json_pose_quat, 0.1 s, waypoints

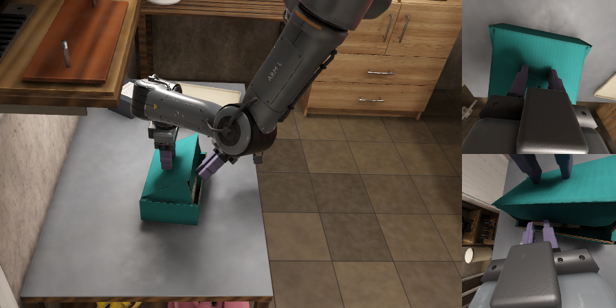R 226 17 111, 70 38 -60, 19 -92 -35, 20. L 320 -11 139, -3 0 -100, -18 -98 1, 44. Base. Camera 314 908 964, -13 -74 -66, -99 11 8
{"right": {"position": [0.226, 0.017, 0.111], "rotation": [0.204, -0.895, -0.017, -0.396], "gripper": 0.020}, "left": {"position": [0.320, -0.011, 0.139], "rotation": [0.002, 0.996, -0.092, -0.014], "gripper": 0.044}, "base": [0.000, 0.000, 0.000]}

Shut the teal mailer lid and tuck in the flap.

{"right": {"position": [0.226, 0.017, 0.106], "rotation": [0.204, -0.894, -0.017, -0.399]}, "left": {"position": [0.315, -0.008, 0.128], "rotation": [0.001, 0.996, -0.092, -0.017]}}
